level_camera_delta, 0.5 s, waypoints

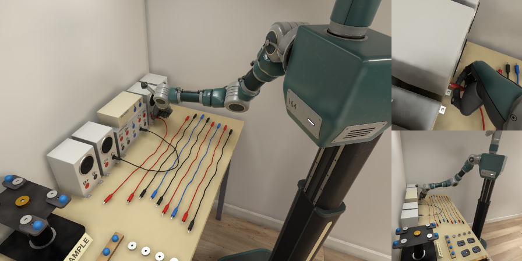R -168 747 1075, -41 91 -3, 38 20 90, 0, tips 16 36 105, 18 57 108, 7 45 63, -11 43 56, -22 42 51. Base. Camera 776, 3 60 80, 100 -4 0

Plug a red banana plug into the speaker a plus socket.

R493498504500500501500t503514492i503485491m500500500r500500500l500500500 B500500500
